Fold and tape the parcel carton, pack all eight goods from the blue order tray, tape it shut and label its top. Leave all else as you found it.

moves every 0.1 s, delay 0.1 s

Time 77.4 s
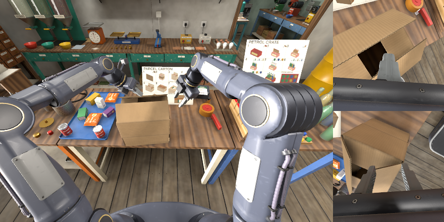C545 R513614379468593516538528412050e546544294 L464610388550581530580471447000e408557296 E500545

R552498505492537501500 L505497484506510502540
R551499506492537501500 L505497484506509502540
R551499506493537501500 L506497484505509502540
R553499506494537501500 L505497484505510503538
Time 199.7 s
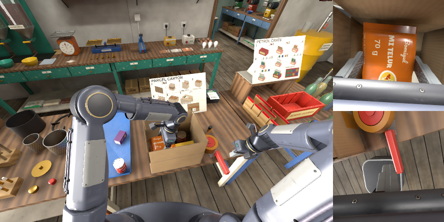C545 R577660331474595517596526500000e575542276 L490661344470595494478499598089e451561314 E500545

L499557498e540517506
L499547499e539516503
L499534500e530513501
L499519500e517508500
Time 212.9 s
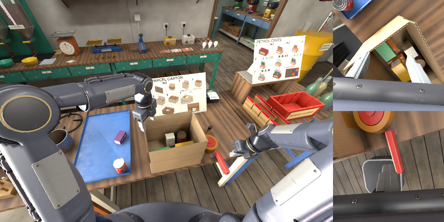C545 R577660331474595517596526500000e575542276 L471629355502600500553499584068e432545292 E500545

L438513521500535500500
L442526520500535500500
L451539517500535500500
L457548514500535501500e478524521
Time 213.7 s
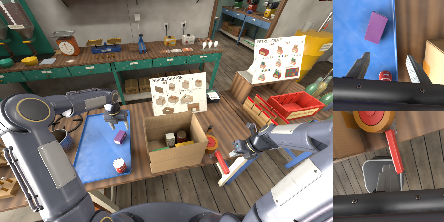C545 R577659331474595517596526500000e575542276 L429660370501600498600499497068e413560304 E500545

L481529506501520500500
L490514502501510500500
L499501500
hold
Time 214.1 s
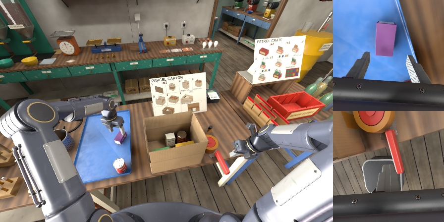C545 R577659331474595517597526500000e576542275 L423670372501600498596498473068e407569309 E500545

hold
hold
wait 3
L499515505
L497532510500501500500
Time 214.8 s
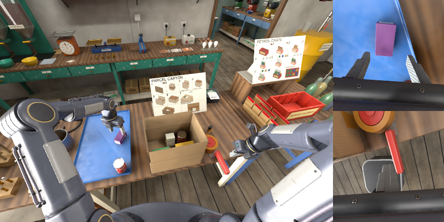C545 R577659331474595517597526500000e576542276 L423670372501600498596499474068e408569309 E500545

L497540508
L498537504
L499531500
L500522500
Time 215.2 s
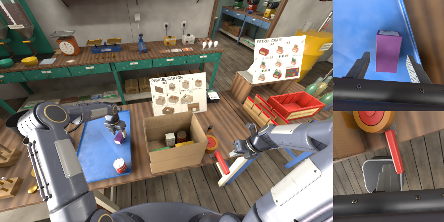C545 R577659331474595517597526500000e576542275 L422683376501600498596498473068e408579316 E500545

L500512499
L500503499
hold
L500499499501500500472
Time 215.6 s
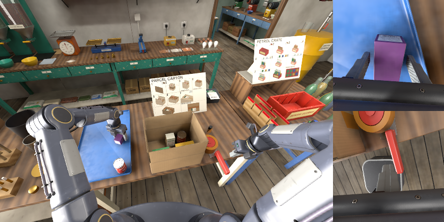C545 R577659331474595517597526500000e576542275 L422691376501600498596499473068e408582318 E500545

hold
hold
hold
hold
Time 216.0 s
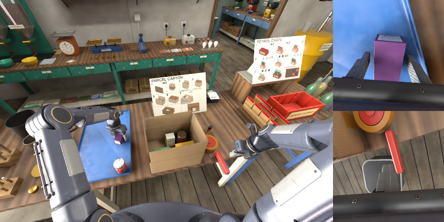C545 R577659331474595517597526500000e576542275 L422691376501600499596499473064e408582318 E500545

hold
hold
hold
L500499499500500500494
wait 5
L501476499e498489493
L503453499500498500500e500476485
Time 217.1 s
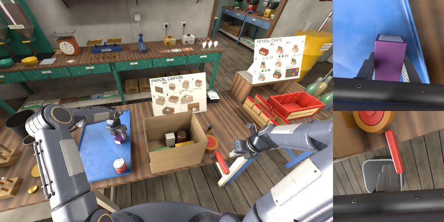C545 R577659331474595517597526500000e576542275 L422691376501600499596499473045e408582318 E500545

L508442497500488500500e506468482
L516446493499477500500e512468483
L522449491499471500500
L526450490500468500500
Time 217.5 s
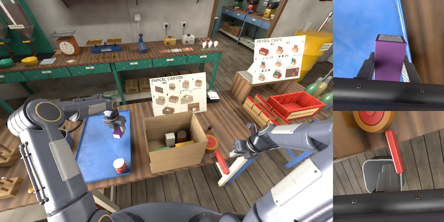C545 R577659331474595517596526500000e576542275 L425670375501600499599499490045e410569311 E500545

L527451489500468500500
L528452489500468500500
L529451489500467500500
L529453489500467500500
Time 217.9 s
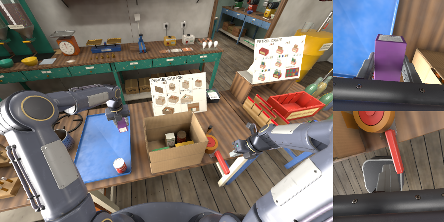C545 R577659331474595517597526500000e575542275 L435652371501600500595499530045e417557302 E500545

L533456488500467499500
L538462486500468499500
L543474484499468500500
L548484482499468500500
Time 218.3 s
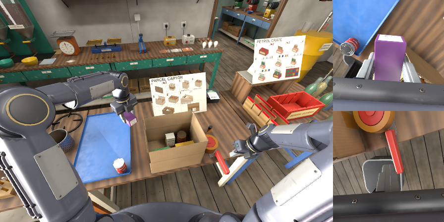C545 R577659331474595517597526500000e575542276 L449633367502600501570498571045e425548295 E500545

L551492480500468500500
L552496480501467500500e520495498
L553500480500467500500e522496501
L551504480500468499500
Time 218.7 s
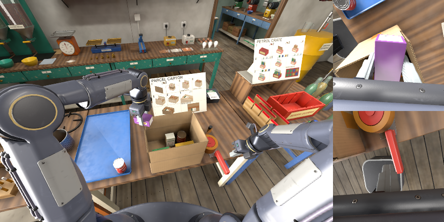C545 R577659331474595517597526500000e575542276 L472627358501600501524499597045e434545293 E500545

L544515479500471499500
L534529477500476500500
L516541480500486500500
L502548484
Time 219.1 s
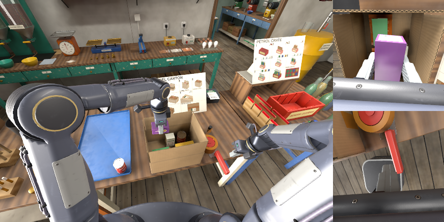C545 R577660331474595517596526500000e575542276 L491634350500600501482499598045e444544294 E500545

L494553487500499499500
L493552490
L495548493
L497544496e511516521
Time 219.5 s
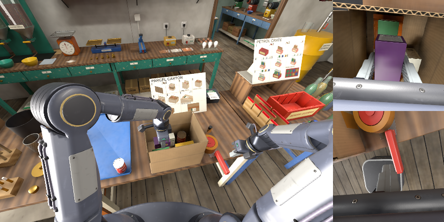C545 R577660331474595517596526500000e575542276 L491653345501600501478500597045e449548299 E500545

L499535498e509515518
L499527498e508513514
L499515499
hold
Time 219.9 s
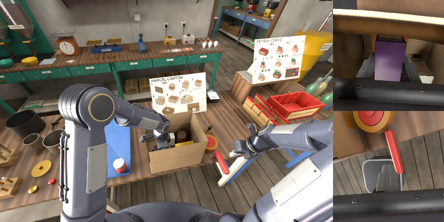C545 R577660331474595517596526500000e575542276 L490671343501600501478500597045e453554307 E500545

hold
hold
hold
L499499499500500500513
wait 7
